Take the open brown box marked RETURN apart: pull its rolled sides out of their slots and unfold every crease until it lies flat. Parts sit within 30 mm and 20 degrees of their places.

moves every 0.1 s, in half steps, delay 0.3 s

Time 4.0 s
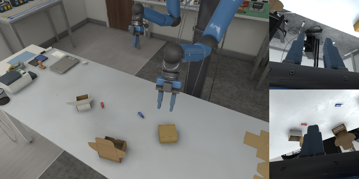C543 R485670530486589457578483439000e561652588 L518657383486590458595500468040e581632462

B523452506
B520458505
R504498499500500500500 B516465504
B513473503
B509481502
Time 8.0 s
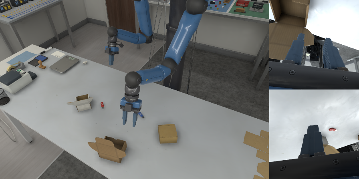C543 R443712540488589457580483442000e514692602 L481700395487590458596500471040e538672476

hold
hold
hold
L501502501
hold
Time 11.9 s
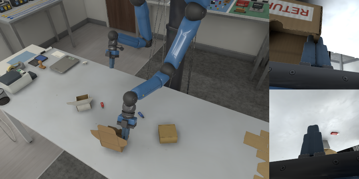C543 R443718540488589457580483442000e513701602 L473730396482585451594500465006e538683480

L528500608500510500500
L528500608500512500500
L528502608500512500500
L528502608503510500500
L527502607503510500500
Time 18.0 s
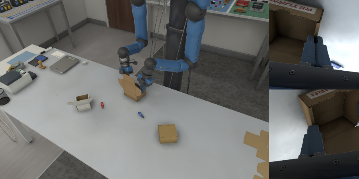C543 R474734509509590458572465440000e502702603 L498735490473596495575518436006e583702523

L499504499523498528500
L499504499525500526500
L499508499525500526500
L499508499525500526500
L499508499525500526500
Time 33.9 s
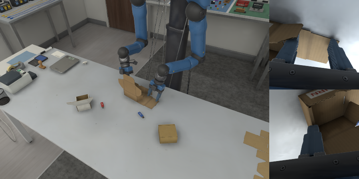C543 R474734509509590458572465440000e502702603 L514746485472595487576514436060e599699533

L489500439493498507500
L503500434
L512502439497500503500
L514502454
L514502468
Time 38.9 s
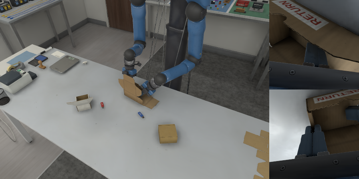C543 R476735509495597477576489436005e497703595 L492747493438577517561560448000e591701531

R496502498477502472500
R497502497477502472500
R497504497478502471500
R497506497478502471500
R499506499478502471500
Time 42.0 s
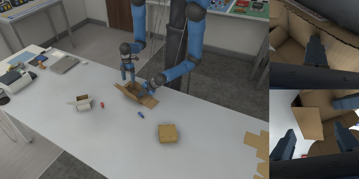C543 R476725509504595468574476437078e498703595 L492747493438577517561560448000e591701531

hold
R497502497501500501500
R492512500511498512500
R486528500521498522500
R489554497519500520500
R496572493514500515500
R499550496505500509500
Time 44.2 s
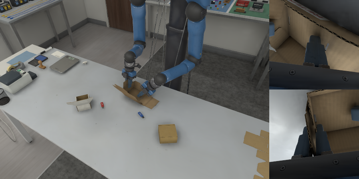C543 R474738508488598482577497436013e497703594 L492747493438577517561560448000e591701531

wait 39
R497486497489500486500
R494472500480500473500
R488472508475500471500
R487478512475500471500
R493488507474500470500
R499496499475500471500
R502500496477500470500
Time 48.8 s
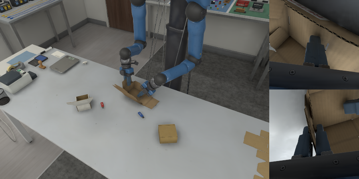C543 R473733509503595469575477437013e499702597 L492747493438577517561560448000e591701531

R500500494477500470500
R500502494475500471500
R499502496475500471500
R499502499475500471500
R499502499474500470500
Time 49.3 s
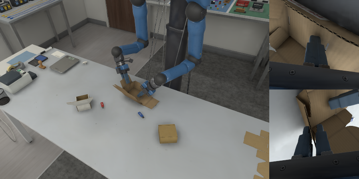C543 R473731510529581448563443447013e504702601 L492747493438577517561560448000e591701531

R499504499475500468500
R496504498478500471519
R496502498488500484500
R499500499496500496500
hold
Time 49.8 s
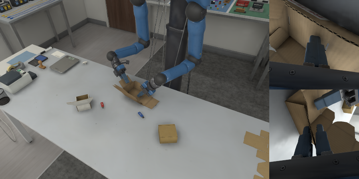C543 R473732510548554432543417464013e506702600 L492747493438577517561560448000e591701531

hold
hold
hold
R497502497
hold
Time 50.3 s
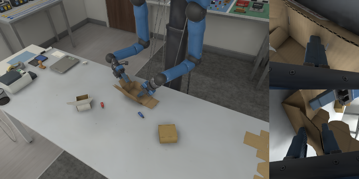C543 R473731510552547428537412470032e506702599 L492747493438577517561560448000e591701531

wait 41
R494506503501500501500
R471524522511500512500
R448540541522500523500
R444540542525500529500
R451536535525500529500
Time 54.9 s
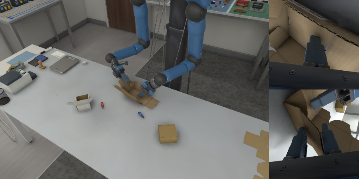C543 R471733511551549429538413468032e506702599 L492747493438577517561560448000e591701531

R460532530526500530500
R467522526526500530538
R467484526525500529500
R468442522523500525500
R493418504522500523500
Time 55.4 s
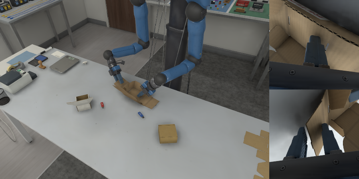C543 R459742522534575444559436451032e505702598 L492747493438577517561560448000e591701531

R517416486518500522500
R519446485512500513500
hold
hold
R497502497499500499500
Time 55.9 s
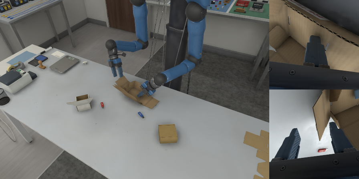C543 R457725524515590459571462441068e503702598 L492747493438577517561560448000e591701531

hold
hold
R530494471508500509500
R562492444517500517500
R565520435516500520500
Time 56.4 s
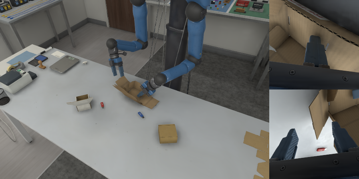C543 R457724523514591460571463440070e502702597 L492747493438577517561560448000e591701531

R551558443518500519500
R527582461517500515500
R505588479514500512500
R492580494514498509500
R483564502513498507500
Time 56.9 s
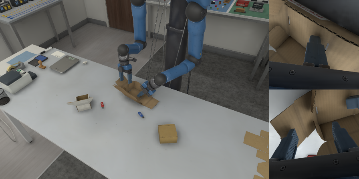C543 R471731511499597474575483436070e498703596 L492747493438577517561560448000e591701531

R460538505511500509500
R440516504508500509500
R435506504506500506500
R440502507
R455500502
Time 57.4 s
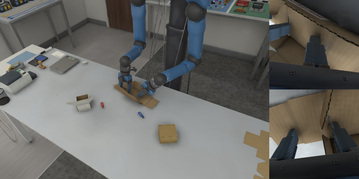C543 R465747510490598485576498436070e497703593 L492747493438577517561560448000e591701531

R472500496
R486502497
R501502499
R541500497
R576498499
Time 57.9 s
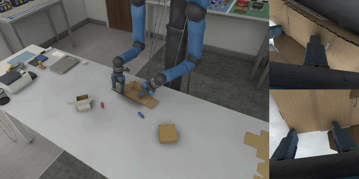C543 R453747511489598487576500436070e495703589 L492747493438577517561560448000e591701531

R578498509
R560502520
R530504535
R503506547
R487504553
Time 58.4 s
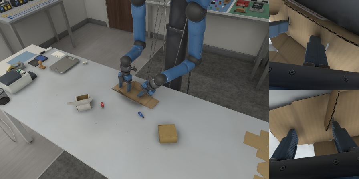C543 R468747512488598487576501435070e497703594 L492747493438577517561560448000e591701531

R483502552
R490502542
R501502533
R502502517
hold
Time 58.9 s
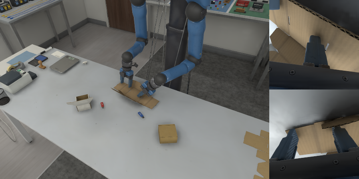C543 R468747526489598487576500435070e502701606 L492747493438577517561560448000e591701531

hold
R514484471497502503500
R531466440493504507500
R553460434488502511500
R569468448487500510500
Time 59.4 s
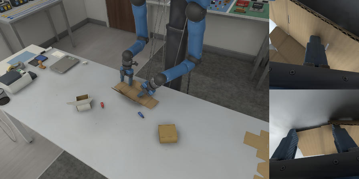C543 R469747529488598486576500435070e504701610 L492747493438577517561560448000e591701531

R565490488487500510500
R552512525488500508500
R534528533493500504500
R521536525496500501500
R511536512497498503500
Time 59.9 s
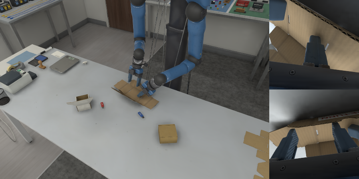C543 R485740519478594476575501434070e497701609 L492747493438577517561560448000e591701531

R506530506497498503500
R501518501
hold
hold
R496508496
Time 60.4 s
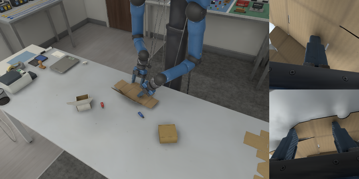C543 R489747524475592471575500434070e494699619 L492747493438577517561560448000e591701531

R479488481495500491500
R459468459489500486500
R442466439489500486500
R431476427490500490500
R429488422494500500500
R429494422500502511500
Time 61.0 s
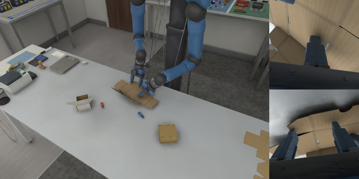C543 R485744520480592467575493434070e497699618 L492747493438577517561560448000e591701531

R438506426507502519500
R448518434509500519500
R460526447507500513500
R471528461
R479524475
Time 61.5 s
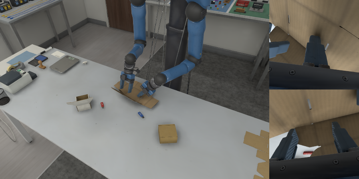C543 R467741500477591465575494434070e498703596 L492747493438577517561560448000e591701531

R486518485
R493512493
hold
hold
R501494499500500497500
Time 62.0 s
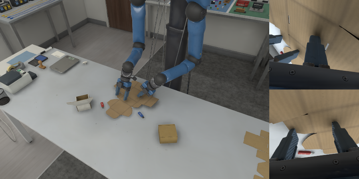C543 R460747490472590468575500434070e495702586 L492747493438577517561560448000e591701531

R501480501499498496524 L501524501
R501456516493498493500 L501512499
R501436533489500488500 L503496497
R499426551488500484500 L510476496494502494500
R498426568486500483500 L524456494489502494540
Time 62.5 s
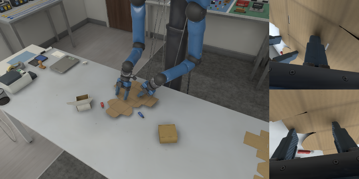C543 R460745490473591467575499434070e495702586 L492747493438577517561560448000e591701531

R502430578486500485500 L547440486482498492540
R505436578488500487500 L564432478475492491540
R505452564490500490500 L569428474472492491540
R503470544493500493500 L564428472475494491540
R501488521 L552440476482496492540
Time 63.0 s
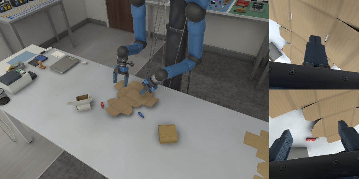C543 R460726505485589456574481436094e500702599 L497738491442581511564553444006e594700533

R500498506500500497500 L536458485489498494540
L517478492494498497530
hold
L500500500
hold
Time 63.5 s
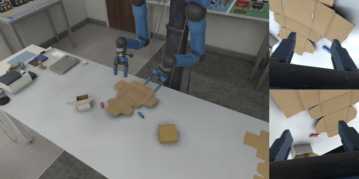C543 R461718516491587451573472437094e505701605 L513721485448585492570537439078e599698540

hold
hold
R501500501 L501500501
L501498501
L501498501
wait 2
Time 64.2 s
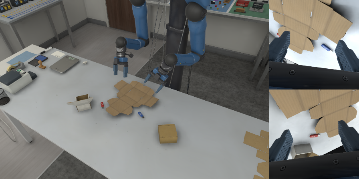C543 R461718516491587452573472437094e505701605 L513720485448585491570536439094e599698540

hold
hold
hold
hold
hold
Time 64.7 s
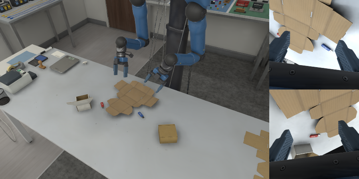C543 R461718516491587452573472437094e505701605 L513720485448585491570536439094e599698540

hold
hold
hold
hold
hold
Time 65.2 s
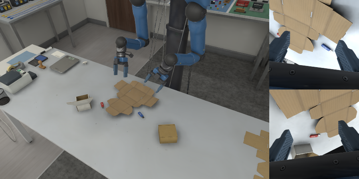C543 R461718516491587452573472437094e505701605 L513720485448585491570536439094e600698540

done
